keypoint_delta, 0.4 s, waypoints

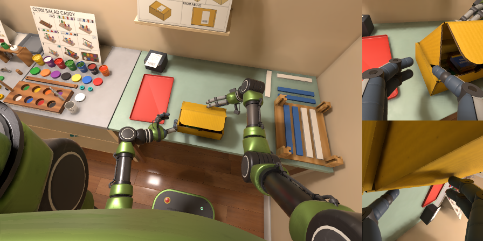R 172 788 503, -77 64 6, -61 -70 -36, 80, tips 0 -49 145, 12 50 147, -12 47 147. L -50 768 406, 51 38 77, 83 1 -55, 31, tips 0 25 145, 12 -24 146, -12 -23 146. Base. Camera 891, 0 89 46, 100 0 0

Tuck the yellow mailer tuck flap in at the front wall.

R500501499498497500503504503t500499500i500493501m500501500 L497454509488537492457533499t500509500i500491500m500491500 B500500500
